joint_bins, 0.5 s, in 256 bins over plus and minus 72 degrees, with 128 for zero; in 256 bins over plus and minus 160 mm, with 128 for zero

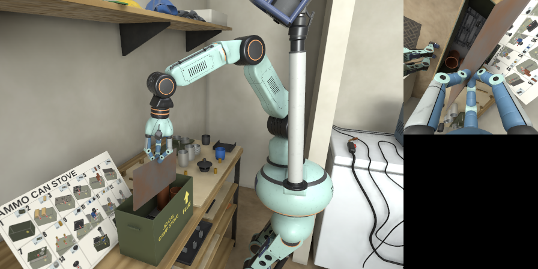R joints -51 26 82 -7 62 55, 363 438 291, 8 7 -99, 100 -2 8, 0, tips 0 -7 145, 5 4 146, -5 4 145. Torso joints 303. Base. Camera -65 1107 659, 35 -87 -34, -93 -37 0

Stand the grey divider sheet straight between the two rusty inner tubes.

126 132 125 125 130 131 66 128 128 128 128 128 128 128 128 128 128 128 128 128
